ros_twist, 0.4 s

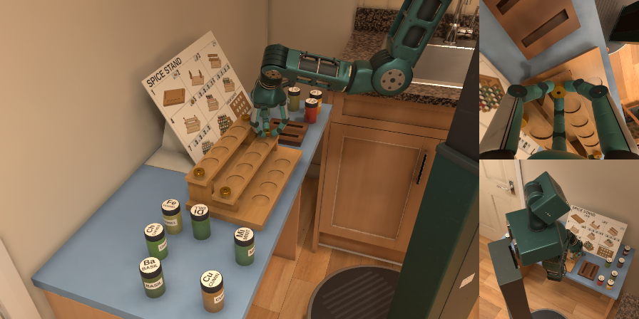R 348 264 83, 0 0 -100, -95 31 0, 20, tips 0 -18 152, 15 9 152, -17 10 152. Base. Camera -497 797 680, 73 -38 -57, -48 -88 -3

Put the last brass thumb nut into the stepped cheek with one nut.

twist: {linear: {x: -0.001, y: 0.000, z: 0.000}, angular: {x: -0.02, y: -0.02, z: -0.42}}
gripper: {position: 0.005}
thumb: {thumb_x: 0.000, thumb_y: 0.000, thumb_z: 0.000}
index: {index_x: 0.000, index_y: 0.000, index_z: 0.000}
middle: {middle_x: 0.000, middle_y: 0.000, middle_z: 0.000}
cmd_vel: {linear: {x: 0.000, y: 0.000}, angular: {z: 0.000}}
